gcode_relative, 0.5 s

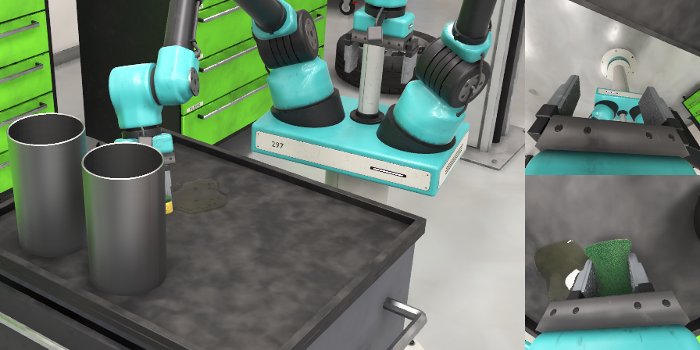R 768 -129 957, 25 29 -92, 74 -67 -1, 46. L 497 184 1168, 0 0 -100, 0 -100 0, 94. Camera 1879 620 1711, -80 -38 -47, -44 90 3

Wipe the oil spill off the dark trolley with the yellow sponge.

T1 G91 G1 X-34.9 Y57.9 Z0.3 A0.0 B0.0 C0.0 S42.8
T2 G91 G1 X0.0 Y0.1 Z0.0
